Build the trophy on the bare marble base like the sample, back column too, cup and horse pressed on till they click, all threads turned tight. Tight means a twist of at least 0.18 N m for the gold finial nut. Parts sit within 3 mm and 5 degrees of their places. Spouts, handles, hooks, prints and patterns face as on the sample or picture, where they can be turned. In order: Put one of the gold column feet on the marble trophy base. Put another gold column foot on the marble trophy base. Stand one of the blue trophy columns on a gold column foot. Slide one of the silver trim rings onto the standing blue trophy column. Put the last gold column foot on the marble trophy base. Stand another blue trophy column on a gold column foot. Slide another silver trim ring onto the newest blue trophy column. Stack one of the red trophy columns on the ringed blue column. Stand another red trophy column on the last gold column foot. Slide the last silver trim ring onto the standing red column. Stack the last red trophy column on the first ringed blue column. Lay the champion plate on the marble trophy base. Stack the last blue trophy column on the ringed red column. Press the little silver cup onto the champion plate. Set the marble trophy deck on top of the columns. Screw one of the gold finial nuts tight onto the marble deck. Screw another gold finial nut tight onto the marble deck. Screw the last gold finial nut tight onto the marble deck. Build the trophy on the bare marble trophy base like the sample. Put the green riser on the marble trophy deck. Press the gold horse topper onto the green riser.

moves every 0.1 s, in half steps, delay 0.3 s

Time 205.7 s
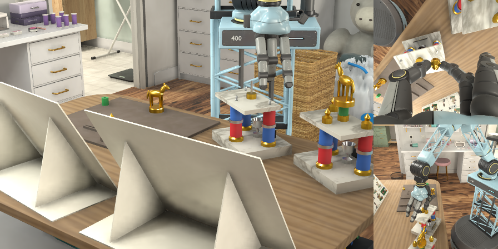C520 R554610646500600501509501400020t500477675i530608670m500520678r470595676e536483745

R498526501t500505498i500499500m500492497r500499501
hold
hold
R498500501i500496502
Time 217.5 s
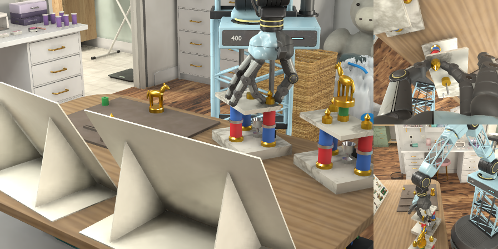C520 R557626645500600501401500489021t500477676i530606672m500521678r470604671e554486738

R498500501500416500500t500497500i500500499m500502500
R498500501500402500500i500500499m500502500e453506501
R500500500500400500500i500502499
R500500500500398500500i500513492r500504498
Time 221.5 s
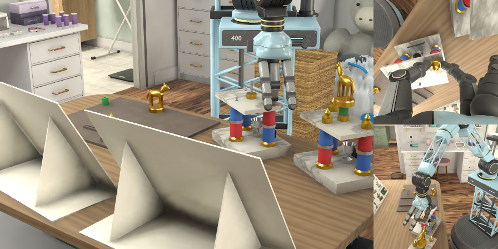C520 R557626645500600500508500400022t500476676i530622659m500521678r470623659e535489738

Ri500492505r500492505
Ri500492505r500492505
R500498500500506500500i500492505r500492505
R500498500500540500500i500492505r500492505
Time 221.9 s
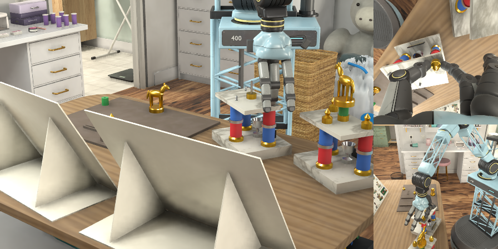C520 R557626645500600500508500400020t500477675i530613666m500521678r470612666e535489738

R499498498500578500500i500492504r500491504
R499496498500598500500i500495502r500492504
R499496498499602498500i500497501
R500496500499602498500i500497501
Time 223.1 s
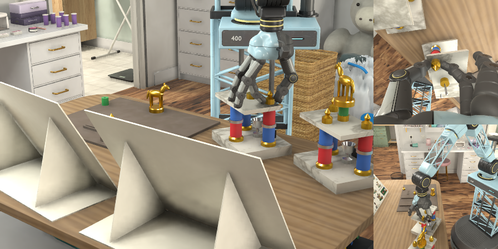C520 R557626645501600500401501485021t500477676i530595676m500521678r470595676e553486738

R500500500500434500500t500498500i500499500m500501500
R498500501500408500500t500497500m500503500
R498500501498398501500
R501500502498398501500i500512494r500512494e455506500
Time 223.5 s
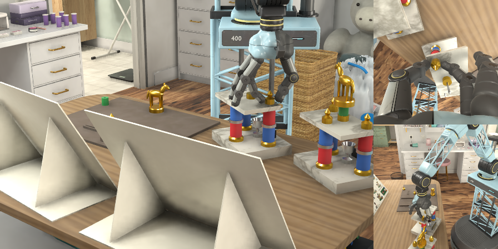C520 R557625645501600500401501486024t500475676i530597676m500523678r470595676e553486738

R501500502500398500500i500520489r500517491
R498502501500400500500t500504500i500527482m500496500r500527482
R498502501501400502500t500506500m500494500
R500500500501410502500m500494500
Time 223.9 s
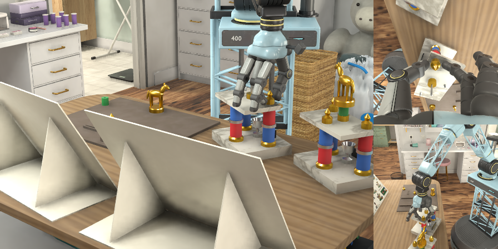C520 R557625645500600500433500426030t500472676i530598675m500525678r470597675e545486738

R500500500500442500500t500501500i500503497m500498500
R500500500500474500500t500504498i500499500m500493497r500500499
R500500500t500508497i500494505m500487495r500494505
R502502499502512499500t500512495i500492506m500482492r500492506
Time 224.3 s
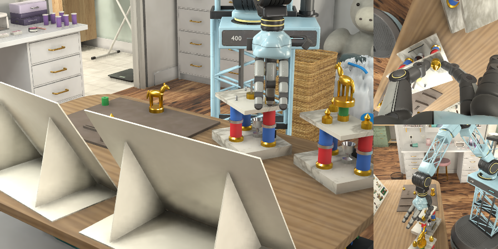C520 R557625645500600500489500401023t500476676i530623658m500522679r470622659e537488738

R500500500500550497500t500511496i500492506m500483493r500492506e513496499
R500498500500584500500t500512496i500492506m500483494r500492506
R500498500500600500500i500492505r500492505
R500498500500602500500i500492505r500492505
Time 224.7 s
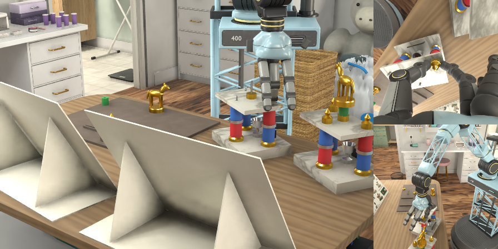C520 R557626645500600500505500400020t500477676i530619661m500520678r470619661e536489738

R500498500500602500500t500511496i500492505r500492505e538492501
R502498499500602500500i500493504r500492504
R502498499500602500500i500493504r500493504
R502498499500598500500t500510497i500494503m500485495r500495503
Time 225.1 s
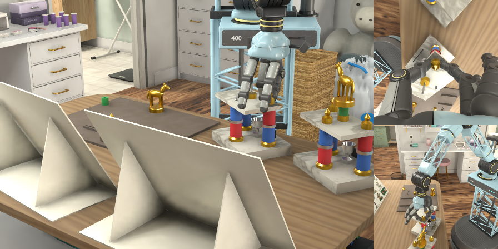C520 R556626645501600500451501413019t500477676i530611667m500520678r470610667e544487738

R502496499500570500500t500504499i500500501m500494498r500501500
R499496498500536500500t500499500i500504498m500499500r500504498
Rm500500499
R500498500t500499500m500500499
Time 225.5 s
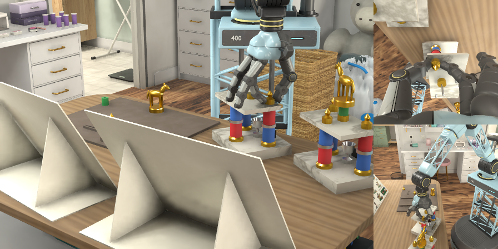C520 R557626646501600501403501476019t500477675i530601673m500520678r470601673e552486738

R500500500498466501500t500499500m500501500
R500500500498428501500t500498500m500502500
R500500500500404500500t500497500m500503500
R500500500500398500500e450506501
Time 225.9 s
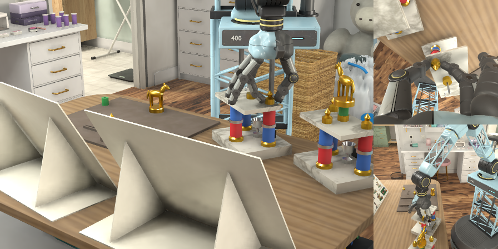C520 R557626645501600501400501492023t500476676i530605671m500522678r470604671e554486738

R500500500500398500500i500502499r500502499
R498500501500400500500i500510494r500511493
R500502503500400500500t500504500i500519486m500496500r500520486
R500502503500398500500t500505500m500495500
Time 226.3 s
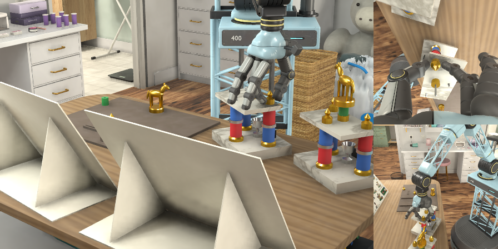C520 R557626645500600500423500437028t500473676i530605671m500524678r470605671e547486738

R498500501500414500500t500505500i500510492m500495500
R500500500500450500500t500505500m500495500
R502502499500482500500t500503499i500501500m500494498r500500499
Rt500508497i500494505m500488495r500496503
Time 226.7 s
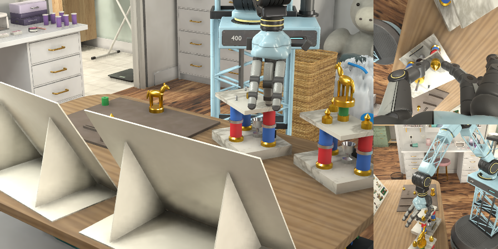C520 R557626645500600500485500401024t500475676i530621660m500522678r470622659e538488738

R500502500500518500500t500512495i500493506m500482492r500493506
R500500500500556500500i500493506m500483493r500492506e518496500
R500498500500588500500t500512496i500492506m500483494r500492506
R500498500502600499500i500492506r500492506
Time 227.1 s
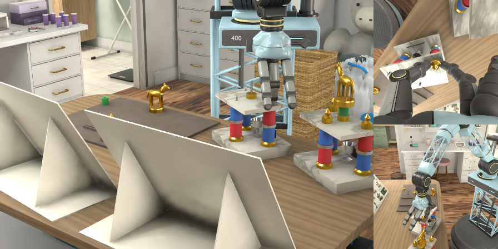C520 R557626645500600500508500400021t500476676i530623658m500520678r470623658e536488738

R502498499500602500500i500492506r500492505
R500498500500602500500i500492505r500492505
R502498499500602500500i500492505r500492505
R502498499500602500500i500493504r500492505
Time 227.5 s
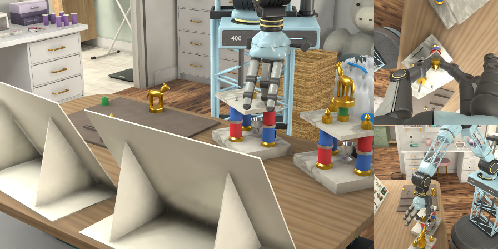C520 R557626645500600500456500410020t500477676i530614666m500520678r470614666e541487738

R502498499500594500500t500509497m500487495r500495503e534496499
R502496499500564500500t500503499i500501499m500495499r500501499
R499496498500530500500t500499500i500504498m500499500r500505497
Rt500499500m500500499
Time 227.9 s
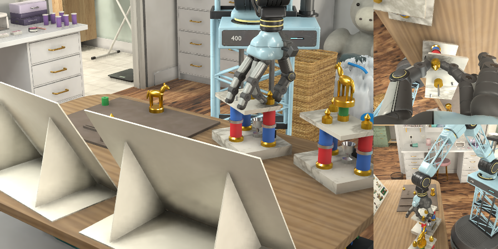C520 R557626645500600501407501463020t500477676i530604672m500520678r470604672e551486738

Rt500499500m500500499r500503498
R500500500500500500500t500499500m500500499
Rt500496500m500503500
Rt500496500
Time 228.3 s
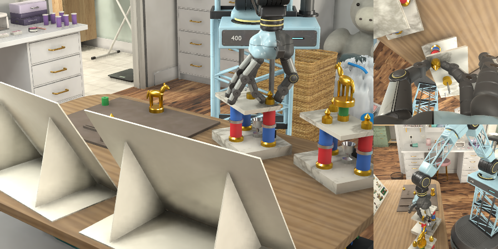C520 R557625645500600501400500492022t500476676i530607671m500522679r470606671e554486738

Rt500497500m500503500
Rt500499500i500508494r500508495
Ri500511492r500512492
R498500501500494500500i500512491r500512492
R498500501500460500500i500510492r500510492
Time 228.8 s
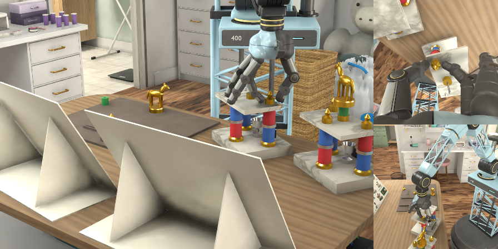C520 R557625645500600501400500492029t500472676i530607670m500525678r470607670e554486738

R500502503500422500500i500507494r500507495
R500502500500402500500
R500502500500398500500
R500500500500398500500i500501499r500501499
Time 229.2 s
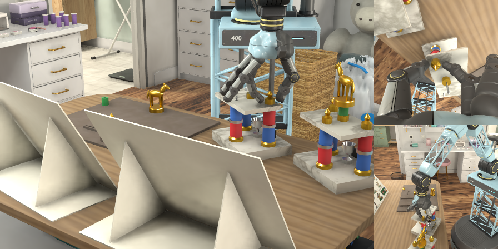C520 R557626645500600501402500482030t500472676i530620661m500526678r470620661e553486738

R500500503500398500500t500501500i500501499m500499500r500501499e453508501
R498500501500400500500t500505500m500496500
R498500501500400500500m500495500
R500502500500422500500t500505500m500495500
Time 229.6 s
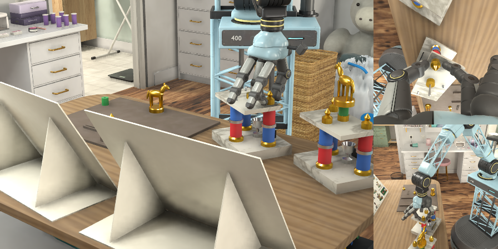C520 R557626645500600501438500421030t500472676i530624658m500526678r470624658e545487738

R500502500500458500500t500501500m500495500
R500502500500486500500t500504498i500499501m500495498r500499501
Rt500508497i500493506m500489496r500494505
R500500500500526500500t500512495m500483493r500493506
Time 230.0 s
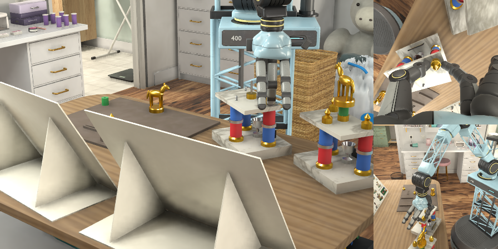C520 R557626645500600500502500400024t500476676i530625657m500523678r470625657e536488738

R500500500500566500500i500492506r500492506
R500498500500592500500t500512496i500492506m500483493r500492506e533492501
R500498500500600500500i500492506m500483494r500492506
R500498500500602500500i500492505r500492505
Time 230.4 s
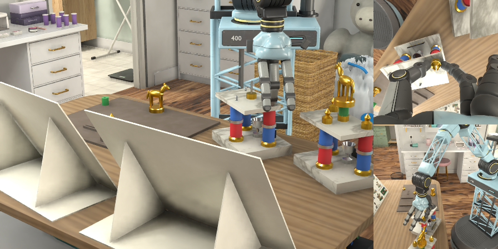C520 R557626645500600500502500400021t500477675i530620661m500521678r470620661e536488738

R500498500500602500500i500492505r500492505
R500498500500602500500i500492505r500492505
R500498500500602500500i500492505r500492505
R502496499500590500500t500507498i500496502m500489496r500496502
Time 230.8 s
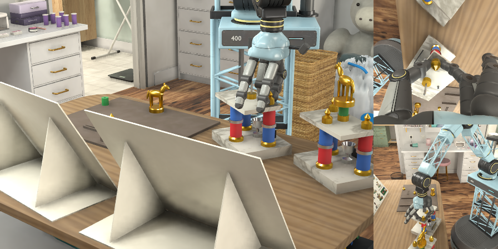C520 R557626646500600501438500422021t500477675i530610668m500521678r470611668e544487738

R500496500500556500500t500502499i500503498m500497499r500503498
R500496500500524500500t500499500i500506497m500501500r500506497
Ri500505497r500505497
R500498500498488501500t500499500
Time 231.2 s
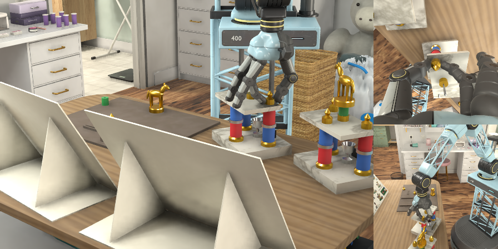C520 R557626646500600501403500474021t500477675i530602673m500521678r470602673e553486738

R500500500498450501500m500501500
R500500500500416500500t500498500m500502500e459502502
R498500501500402500500
R498500501500400500500t500498500i500506496r500506496
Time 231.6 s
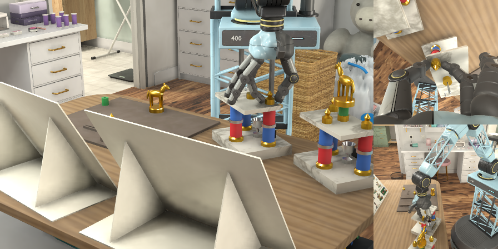C520 R557626645500600501401500489024t500475676i530607670m500523678r470607670e554486738

R501500502500398500500i500511492r500511492
R500502500502398499500t500502500i500517488m500498500r500516488
R497502500502398499500t500505500m500495500e451512498
R498500501500402500500m500495500
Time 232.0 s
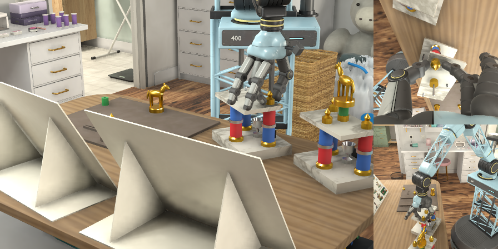C520 R557626645500600500427500431028t500474676i530608669m500525678r470608669e546486738

R500500500500430500500t500502500m500495500
R500502500500464500500t500503499i500499500m500495498
Rt500507497i500494505m500488495r500495504
R500502500500500500500t500511496i500493506m500483493r500493506
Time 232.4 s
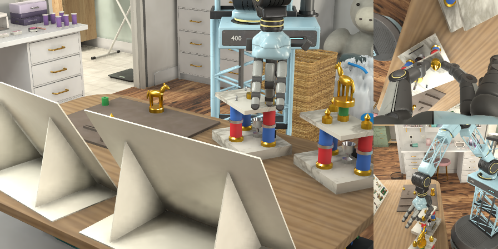C520 R557626645500600500492500400023t500476676i530624657m500522678r470623658e537488738

R501500502500534500500t500511496i500492506r500492506
R500498500500572500500t500511496i500492506m500483494r500492506
R500498500500596500500i500492506r500492506e535492501
R500498500500602500500i500492505r500492505
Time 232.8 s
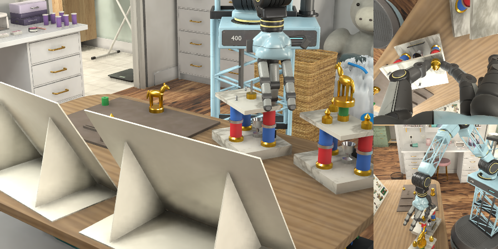C520 R557626645500600500508500400020t500477676i530621660m500520678r470622659e535489738

R500498500500602500500i500492505r500492505
R500498500500602500500i500492505r500492505
R500498500500602500500i500492505r500492505
R500498500500600500500i500492504r500492504
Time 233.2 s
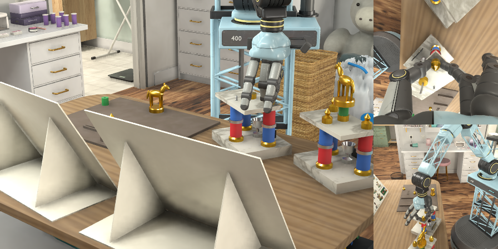C520 R556626645500600501450501414019t500477675i530610668m500520678r470611667e542487738

R500496500500584500500t500506498i500497501m500491497r500498501
R502496499500550500500t500501500i500504498m500499500r500504498
R500496500500520500500t500499500i500506497m500501500r500506497
hold
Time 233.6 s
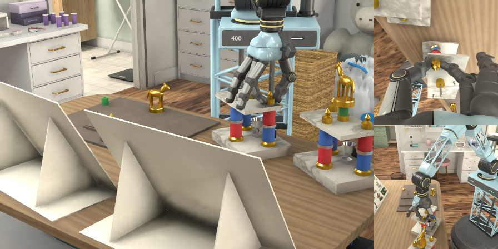C520 R556626646500600501405501469019t500477675i530600674m500520678r470601673e552486738

R500498500500482500500t500499499m500500499
R500500500500442500500t500499500e472500501
R500500500500412500500t500497500m500502500
R498500501500400500500m500502500
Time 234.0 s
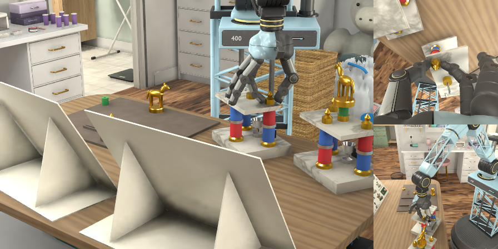C520 R557626645500600501400500493023t500476676i530603672m500522678r470604671e555486738

R501500502500398500500
R501502502500398500500i500506496r500506496e453508501
R498502501500398500500t500502500i500520485m500498500r500520486
R498502501500398500500t500505500i500519486m500495500
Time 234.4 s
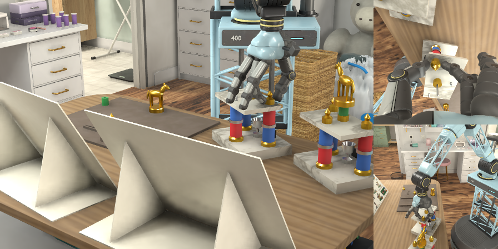C520 R557626645500600501418501443027t500474676i530604672m500524678r470605671e548486738

R500500500500406500500
R500502500500436500500t500505500m500495500
R500502500500470500500t500501500m500498499
R500502500t500505498i500498502m500492497r500499500
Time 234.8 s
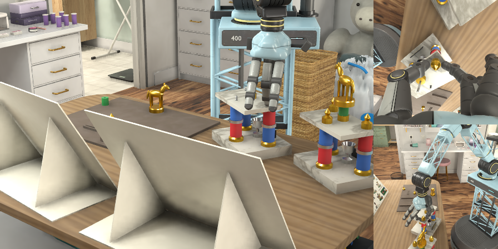C520 R557626645500600500478500402025t500475676i530620661m500523678r470622660e539488738

Rt500509497i500493506m500486495r500496503
Rt500511496m500482493r500492506
Ri500492506r500493505
Rt500511496i500492506r500496503
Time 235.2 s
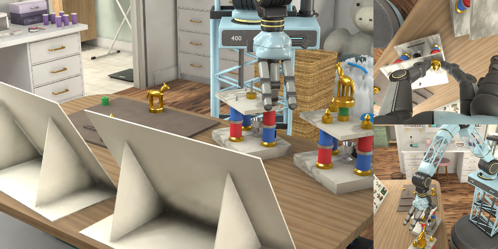C520 R557626645500600500508500400022t500477676i530624657m500521678r470623659e536489738

Ri500492506r500499501
Ri500492505r500501500
Ri500492505
R500500500500506500500i500492505
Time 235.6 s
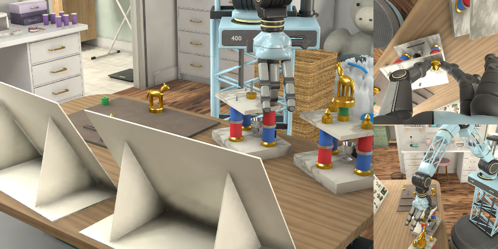C520 R557626645500600500508500400020t500477676i530615665m500520678r470608670e536489738

R500498500500540500500i500492505r500497502
R500498500500576500500i500493504r500496502e525492502
R500498500499598498500
R500498500499602498500
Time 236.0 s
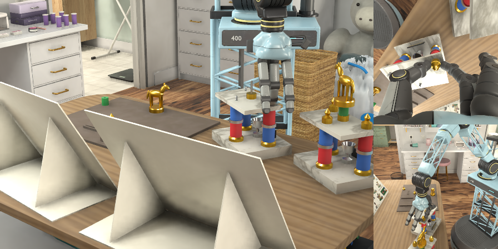C520 R557626645500600500506500400020t500477675i530605671m500520678r470608670e536489738

R500498500500602500500i500498501r500496502
R500498500500602500500r500495503
R500496500500600500500
R500496500500600500500i500499500m500484494r500497501
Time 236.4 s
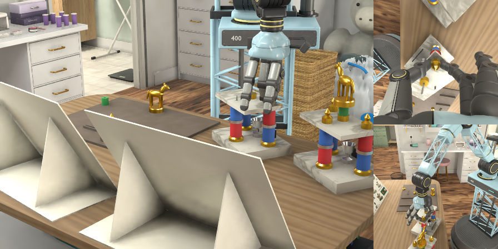C520 R557626645500600500446500416020t500477675i530599675m500520678r470604672e543487738

R500496500500578500500t500505498m500492497r500499500
R500494500500544500500t500499500i500501500m500499500r500502499
Rm500501500
R500498500500502500500t500499500r500502499
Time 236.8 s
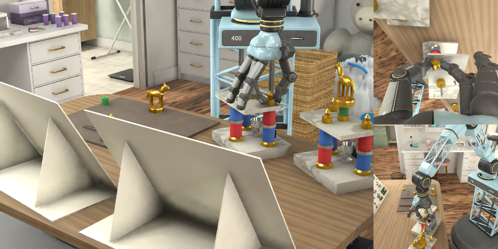C520 R557626645500600500404500473020t500477675i530597676m500520678r470599675e552486738

R500500500500474500500t500499500
R500500500500436500500t500498500m500501500e466502501
R500500500500408500500t500497500m500502500
R498500501500398500500t500498500m500502499
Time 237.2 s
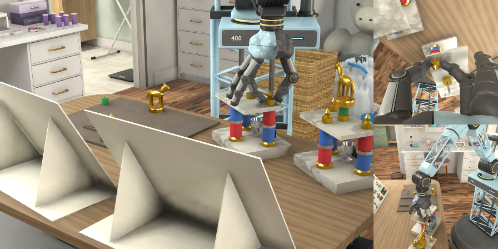C520 R557625645500600500400500492023t500476676i530598676m500522678r470601674e555485738

R500500500500398500500
R500500500500398500500t500499500i500512493m500501500r500511493
R498502501500398500500t500503500i500527481m500498501r500524483
R500502503500398500500t500505500m500497501e452512500
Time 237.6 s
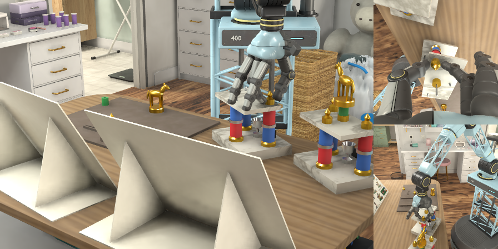C520 R557626645500600500420500440027t500474676i530598676m500524678r470601674e547486738

R501502502500410500500m500496500
R500502500500444500500t500505500m500495500
R502502499500476500500t500502499i500501499m500495498r500500499
Rt500507497i500497503m500489496r500497503
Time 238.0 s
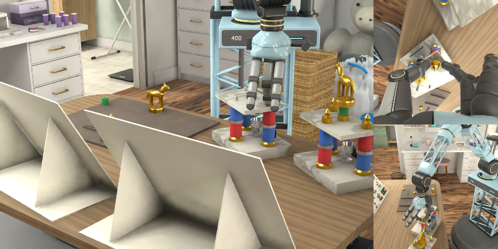C520 R557626645500600500482500402025t500475676i530620661m500523678r470621660e539488738

R500502500500512500500t500511495i500493506m500483493r500493506
R500500500500550500500t500512496i500493506m500483494r500493506
R500498500500584500500i500492506r500490508
R499498498500600500500i500492506m500483494r500492506
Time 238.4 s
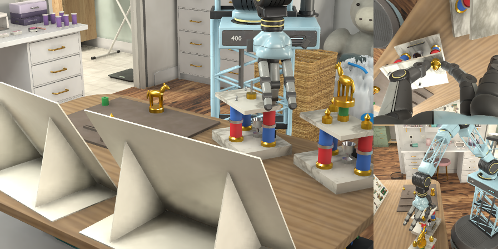C520 R557626645500600500508500400022t500476676i530624658m500521678r470624658e535489738

R499498498499602498500i500492506
R500498500499600498500i500492505r500498502e535492501
R500498500500600500500i500492505
R500498500500602500500
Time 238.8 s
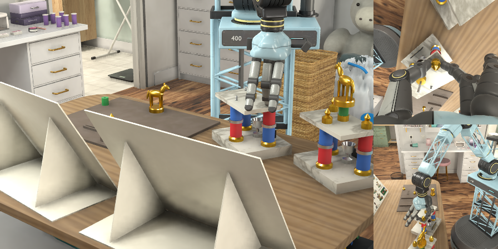C520 R557626645500600500459500409021t500477676i530614665m500521678r470611668e542487738

R500498500500600500500t500510497i500495503m500486495r500499501
R500496500500572500500t500504499i500499500m500494498
R499496498500536500500t500499500i500503498m500499500r500499500
Rm500500499
